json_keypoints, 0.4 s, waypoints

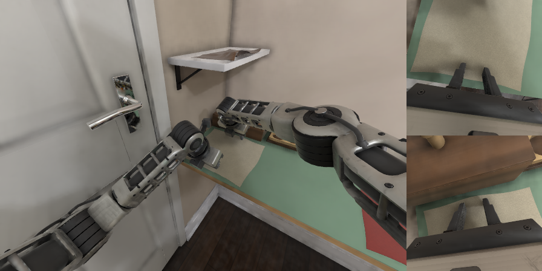R 697 -149 21, 46 -33 -82, -58 -81 0, 37. L 526 -27 22, 45 -31 -84, -57 -82 0, 37. Base. Head 0 34. Camera 128 0 407, 83 0 -56, 0 -100 0
{"right": {"points": [640.8, -109.7, 120.0, 713.2, -126.3, 21.5, 680.1, -172.5, 21.3]}, "left": {"points": [472.4, 10.0, 122.9, 510.0, -50.7, 22.4, 542.4, -4.3, 22.5]}, "base": [0.0, 0.0, 0.000], "head": [0.001, 0.599]}

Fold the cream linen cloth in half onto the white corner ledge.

{"right": {"points": [642.6, -110.3, 116.5, 715.2, -126.9, 18.1, 682.1, -173.1, 17.9]}, "left": {"points": [474.8, 9.7, 118.6, 512.4, -51.0, 18.1, 544.9, -4.6, 18.2]}, "base": [0.0, -0.1, 0.000], "head": [0.003, 0.598]}
